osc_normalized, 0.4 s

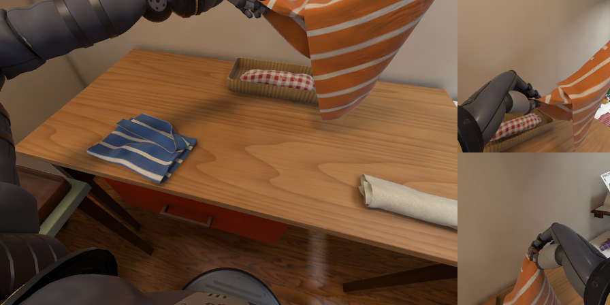R 593 -205 1369, 68 57 -47, 71 -67 21, 0, tips 13 43 122, 19 55 126, 4 58 126, -13 50 122, -27 52 109. L 630 79 1148, 18 -86 -47, -87 8 -48, 0, tips 15 -41 125, 22 -52 126, 3 -50 126, -13 -47 122, -28 -49 109. Base. Head 15 52. Camera 122 19 1287, 60 16 -79, 26 -97 0

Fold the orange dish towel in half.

[0.022, -0.049, -0.152, -0.049, -0.001, 0.186, 1.00, 0.000, 0.000, 0.000, 0.000, 0.000, 0.000, 0.000, 0.000, 0.000, 0.000, 0.000, 0.000, 0.000, 0.000, 0.000, -0.018, 0.111, 0.064, 0.274, -0.047, 0.043, 1.00, 0.000, 0.000, 0.000, 0.000, 0.000, 0.000, 0.000, 0.000, 0.000, 0.000, 0.000, 0.000, 0.000, 0.000, 0.000, 0.000, 0.000, 0.000, 0.000, 0.000]
